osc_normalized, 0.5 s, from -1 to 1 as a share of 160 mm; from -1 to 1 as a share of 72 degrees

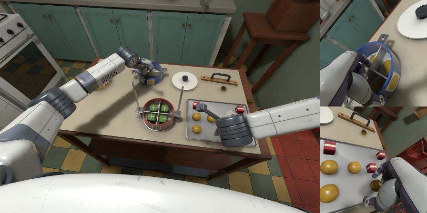R 391 -204 90, 5 0 -100, 81 -58 4, 30, tips 15 16 124, 15 78 126, 6 44 74, -10 41 66, -22 39 60. L 691 155 44, 0 0 -100, -94 35 0, 49, tips 15 -3 125, 15 -89 126, 6 -44 72, -10 -40 64, -21 -39 58. Base. Head 7 56. Camera 121 9 601, 56 7 -83, 13 -99 0

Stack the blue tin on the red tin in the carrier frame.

[0.023, -0.316, -0.089, 0.037, -0.031, -0.091, 0.35, -0.001, -0.006, 0.000, 0.000, 0.000, 0.000, 0.000, 0.000, 0.000, 0.000, 0.000, 0.000, 0.000, 0.000, 0.000, 0.002, -0.001, 0.023, 0.000, 0.000, 0.000, 0.31, 0.000, -0.016, -0.003, 0.002, 0.028, -0.002, 0.000, -0.001, -0.028, 0.001, 0.000, -0.027, 0.003, -0.007, -0.017, 0.000, 0.000, 0.000, 0.000, 0.000]
